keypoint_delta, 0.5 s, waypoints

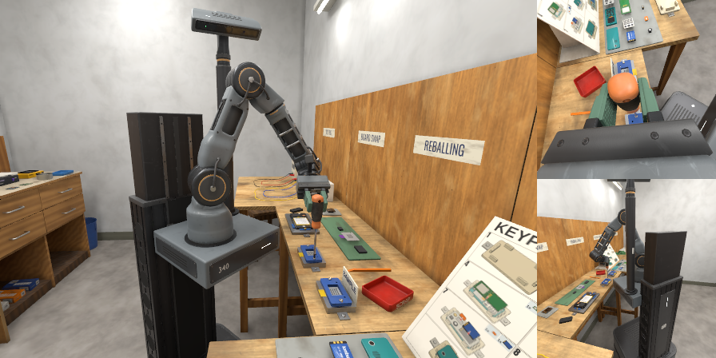R 142 234 704, 4 47 -88, -100 1 -4, 32. Base. Camera 434, 0 22 98, 100 -1 0

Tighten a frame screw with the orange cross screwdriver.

R537503494413502495435502527 B500500500
